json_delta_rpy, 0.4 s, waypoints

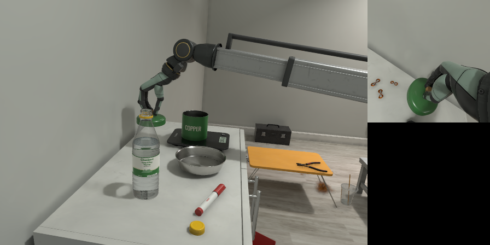R 940 -139 128, 0 0 -100, 100 0 0, 12, tips 15 34 125, 21 60 126, 4 62 125, -12 55 122. Camera 676 746 372, 16 -94 -29, -98 -18 4

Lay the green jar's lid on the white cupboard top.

{"arm": {"position": {"x": 19.7, "y": 13.3, "z": -71.4}, "rotation": {"roll": 0.2, "pitch": -0.4, "yaw": 0.9}, "grip": 0.00, "thumb": {"thumb_x": 1.2, "thumb_y": 15.8, "thumb_z": -4.8}, "index": {"index_x": -0.6, "index_y": -8.2, "index_z": -2.5}, "middle": {"middle_x": 0.4, "middle_y": -4.8, "middle_z": -1.6}, "ring": {"ring_x": 0.0, "ring_y": 0.1, "ring_z": 0.0}}}
